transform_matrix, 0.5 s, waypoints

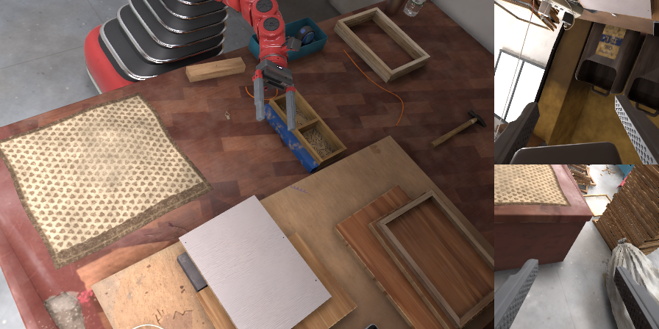R 455 -46 250, 49 68 -55, 87 -40 28, 80. L 131 788 334, 51 84 -18, -81 40 -43, 80. Camera 624 1158 1042, -43 -36 -83, -81 55 19
right matrix: 0.025 0.873 0.487 0.455 0.620 -0.396 0.677 -0.046 0.784 0.285 -0.551 0.250; gripper: 0.080
left matrix: 0.285 -0.813 0.507 0.131 -0.366 0.397 0.842 0.788 -0.886 -0.425 -0.184 0.334; gripper: 0.080

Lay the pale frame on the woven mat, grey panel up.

right matrix: 0.025 0.873 0.487 0.455 0.620 -0.395 0.678 -0.046 0.784 0.285 -0.551 0.249
left matrix: 0.892 -0.416 0.178 0.222 -0.192 0.008 0.981 0.817 -0.409 -0.910 -0.073 0.317
